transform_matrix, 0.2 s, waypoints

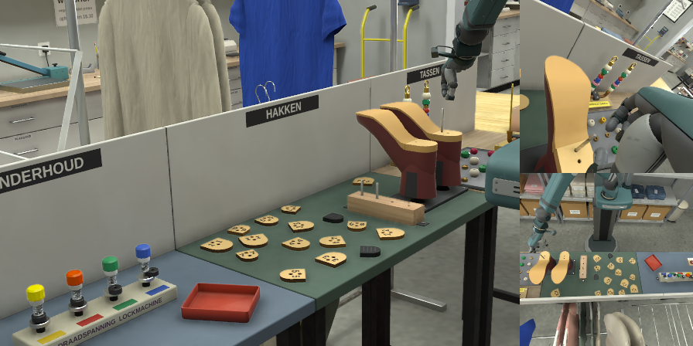R 547 -473 1073, 10 2 -99, 61 -79 5, 15, tips 17 25 106, 18 68 108, 6 43 74. Base. Camera -359 1305 1440, 64 -71 -28, -75 -66 -4
matrix: 0.786 0.610 0.102 0.547 0.612 -0.791 0.018 -0.473 0.092 0.048 -0.995 1.073; gripper: 0.015; thumb: 0.017 0.025 0.106; index: 0.018 0.068 0.108; middle: 0.006 0.043 0.074
base: 0.000 0.000 0.000

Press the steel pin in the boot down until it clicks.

matrix: 0.787 0.609 0.102 0.547 0.611 -0.792 0.017 -0.473 0.091 0.049 -0.995 1.073; gripper: 0.012; thumb: 0.018 0.025 0.106; index: 0.021 0.060 0.110; middle: 0.007 0.044 0.073
